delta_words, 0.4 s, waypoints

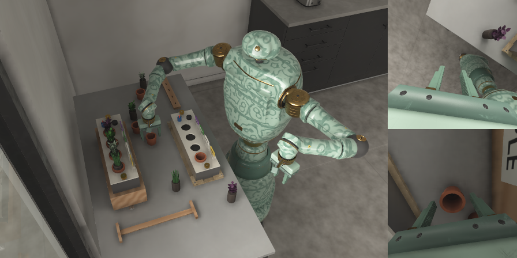R -226 1383 1269, 0 100 1, -95 0 -33, 80. L 361 1196 865, 1 100 0, -60 0 80, 38. Base. Camera 1438, 0 72 69, 100 0 0

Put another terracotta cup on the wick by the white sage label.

R up 1 tipaway 0 close 34 B500500500
